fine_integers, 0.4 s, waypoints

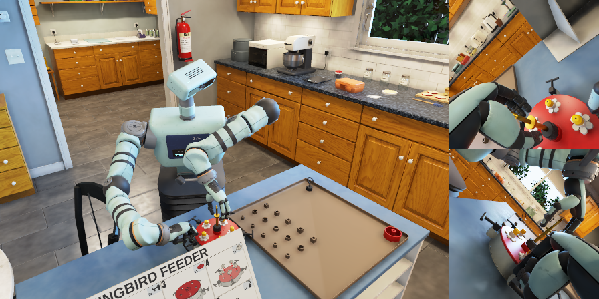R 579 2 41, -19 37 -91, -41 81 42, 0, tips 18 37 68, 15 40 104, 5 37 63. L 545 92 114, 0 -1 -100, -70 -71 1, 29, tips 13 -18 104, 20 -60 105, 5 -60 105. Base. Camera 1341 47 752, -89 8 -45, 9 100 -1
57905,173,4113,6975,-28910,-6375,0,1757,3720,6757,1487,3964,10436,490,3655,6287,54542,9194,11354,29008,-11833,63,2928,1273,-1833,10406,1992,-6028,10517,529,-6013,10507,0,0,0

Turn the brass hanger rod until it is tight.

57883,199,4146,6973,-28911,-6370,0,1816,3720,6724,1398,3976,10468,491,3657,6279,54602,9185,11298,29015,-11832,61,1943,1273,-2233,10406,1992,-5453,10519,528,-5418,10510,45,-72,3
